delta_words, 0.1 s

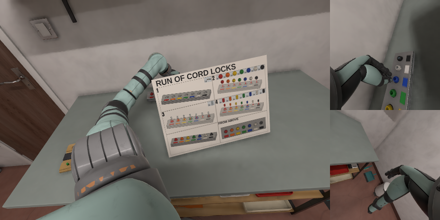R 406 237 -83, 0 100 0, 88 0 47, 81, tips 13 -10 103, 18 89 104, 3 90 105. L 1 450 672, 0 100 0, -64 0 -77, 0, tips 13 -32 105, 20 -44 106, 6 -47 105. Base. Head 62 39. Camera 516, -9 68 73, 99 13 0

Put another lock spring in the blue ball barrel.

R right 0t500500500i500500500 L down 3 near 1 close 1t500499500i500500500m500500499 B500500500 E500500
